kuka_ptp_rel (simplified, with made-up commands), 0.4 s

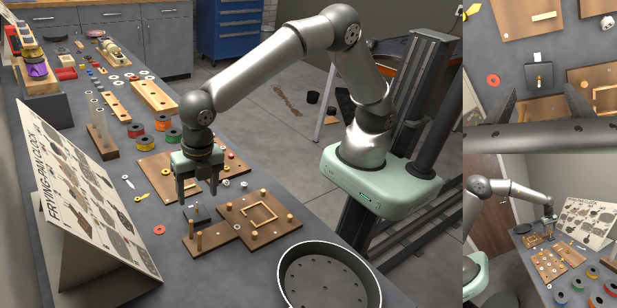R joints 1 39 -1 79 1 63 93, 645 -22 81, 0 1 -100, -99 11 0, 70. Torso joints 452. Camera 915 482 600, -48 -67 -57, -84 54 6

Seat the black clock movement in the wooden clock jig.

PTP_REL {A1 -0.06, A2 0.64, A3 -0.10, A4 -0.06, A5 0.18, A6 -0.38, A7 0.49}
